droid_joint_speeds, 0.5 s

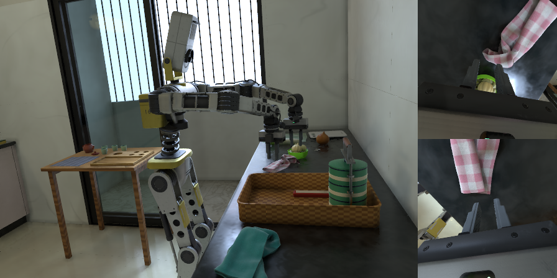R joints 88 11 -106 75 93 -74 -9, 482 -18 79, -1 0 -100, 96 -28 -1, 26. L joints 90 11 -107 48 102 -77 -65, 586 113 107, 0 0 -100, -98 17 0, 30. Torso joints 479. Base. Camera 605 -1472 495, -27 94 -21, 96 26 -9

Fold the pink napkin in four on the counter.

[-0.15, -0.18, -0.08, -0.22, -0.06, 0.12, 0.03, 0.76, 0.00, 0.00, 0.00, 0.00, 0.00, 0.00, 0.00, 0.72, 0.000, 0.000, 0.000, 0.000]
